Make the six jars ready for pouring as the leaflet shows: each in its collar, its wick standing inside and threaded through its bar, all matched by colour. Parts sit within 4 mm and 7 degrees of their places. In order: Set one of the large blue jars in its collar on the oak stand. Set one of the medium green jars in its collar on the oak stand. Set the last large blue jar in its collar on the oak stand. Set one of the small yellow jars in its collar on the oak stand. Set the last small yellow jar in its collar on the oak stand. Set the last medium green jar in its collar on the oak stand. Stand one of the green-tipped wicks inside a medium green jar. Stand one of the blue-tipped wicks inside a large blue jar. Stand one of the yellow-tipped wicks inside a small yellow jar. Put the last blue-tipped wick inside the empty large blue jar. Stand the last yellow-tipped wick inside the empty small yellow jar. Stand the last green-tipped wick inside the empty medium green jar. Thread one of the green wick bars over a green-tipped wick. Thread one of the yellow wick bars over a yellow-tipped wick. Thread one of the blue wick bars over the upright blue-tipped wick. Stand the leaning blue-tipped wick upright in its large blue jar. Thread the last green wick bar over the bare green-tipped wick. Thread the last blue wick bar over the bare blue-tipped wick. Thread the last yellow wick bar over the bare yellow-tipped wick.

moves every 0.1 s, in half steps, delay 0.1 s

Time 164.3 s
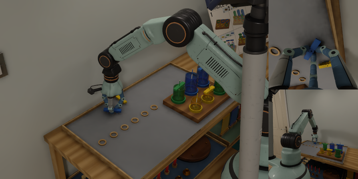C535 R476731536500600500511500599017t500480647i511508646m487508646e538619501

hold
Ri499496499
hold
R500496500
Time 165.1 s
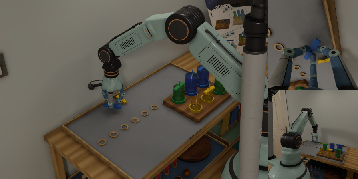C535 R476723537500600500509500600017t500479647i511508646m487508647e540616500

R543390514500470500500
R564396522499468499500
R587412531499468499500
R602436536500470497500
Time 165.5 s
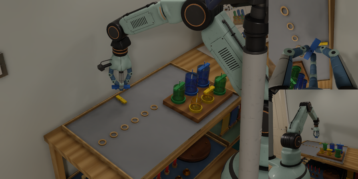C535 R487700540499600500487500599017t500479647i511508646m487508647e552603496

R615462540500468497500
R622482542500468497500
R626494543499468499500
R626498543499468499500
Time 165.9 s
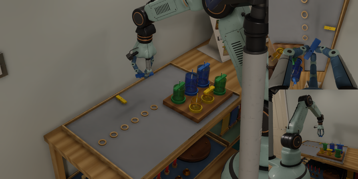C535 R512692549499600500464500593017t500479647i511508646m487508647e566592494

R627500545500468497500
R626500543501468499500
R622502542501470499500
R618502540500470497500
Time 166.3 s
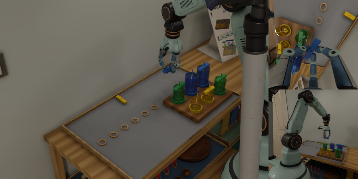C535 R539692558499600500443500582017t500479647i511508646m487508647e578587493

R598500534500474497500
R577500526500482497500
R549500517500488497500
R527502511501494499500
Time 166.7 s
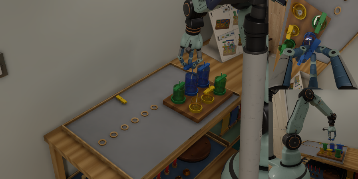C535 R559692565499600499430500571017t500479647i511508646m487508647e584586494

R510502505501498499500
hold
hold
hold
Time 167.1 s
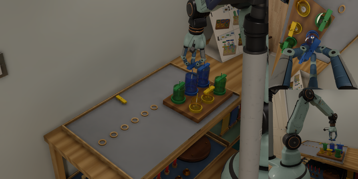C535 R561693566500600500428500570017t500479647i511508646m487508647e585586494

hold
R499508501
R500518503
R500524503
R500522500
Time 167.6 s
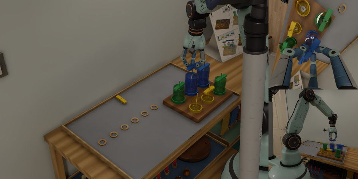C535 R561694566500600500428500570017t500479647i511508646m487508647e584587495

R501522499
R500520500
R500520500
R500518500
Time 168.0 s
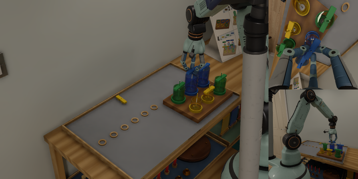C535 R561699566500600500429500570017t500479647i511508646m487508647e583588497

R500518500
R500518500
R500512500
hold
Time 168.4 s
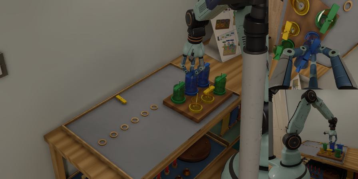C535 R561703566500600500429500570017t500479647i511508646m487508647e583589499

hold
hold
Rt500503499i500498500m500498500
Rt500501500i499500500m501500500
Rt500498500i502501500m498501500
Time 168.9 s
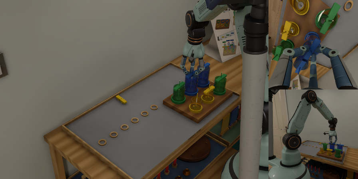C535 R561704566500600500429500570017t500479647i512508646m487508647e583589500

Rt500496500i504502500m496502500
Rt500491500i512506500m489505500
Rt500493499i510505500m491505500
Rt500498499
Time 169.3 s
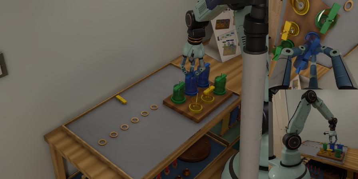C535 R561704566500600500429500570027t500474647i516510646m483510647e583589499

Ri504501501m496503501
R500500500t500502500m497501500
R500498500t500501500m497501500
R500484500m499500500
R500458500
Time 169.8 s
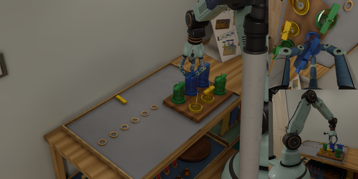C535 R561703566500600500429500570038t500473646i523513647m476514646e583589499

R493430498m501500500
R480406497500498500500
R451416491500482500500
R408454485500458500500
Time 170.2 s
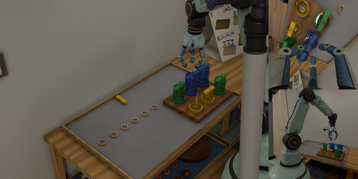C535 R559689566500600500428500570039t500473646i523513647m476514647e585585493

R379488479499442499500
R369500478499438499500
R371502476499438501500
R371500476499438501500
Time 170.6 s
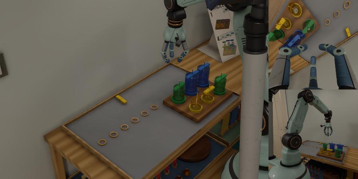C535 R536683562501600500408501538039t500473646i523513647m476514647e578587493

R369500478499436501500
R369502478500438503500
R372504478500438503500
R372504478501438501500
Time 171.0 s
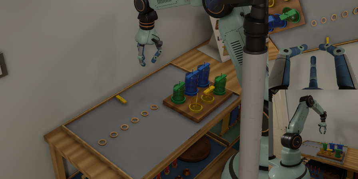C535 R508683557501600500400501492039t500473646i523513647m476514647e566594497

R393528480501440501500
R427570487499442501500
R462588495499452501500
R487574498500468503500
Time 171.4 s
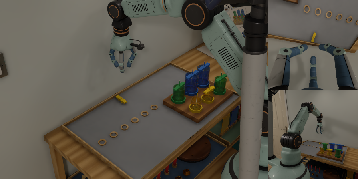C535 R485690552501600500414501449039t500473646i523513647m476514647e552606501

R500574500501482501500
R503600500501492501500
R501612501
R500594503
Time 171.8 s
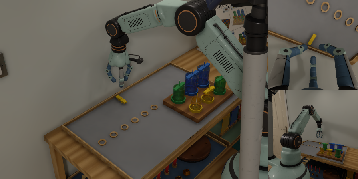C535 R484709552500600500424500435038t500473646i524513647m476514647e547612504

R500560500
R501536499
R500518500
hold
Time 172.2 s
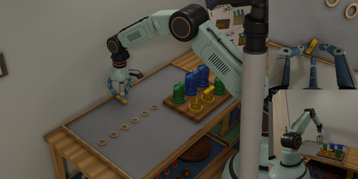C535 R484724552500600500424500435038t500473646i523513647m476514647e544618506

hold
hold
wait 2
R500510497
R500520497
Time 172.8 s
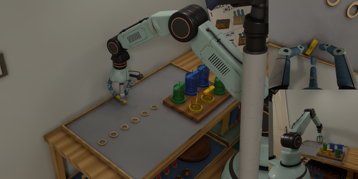C535 R484725552500600500424500436038t500473646i523513647m476514647e544618507

R499522499500502500500
R499518499
R500512500
hold
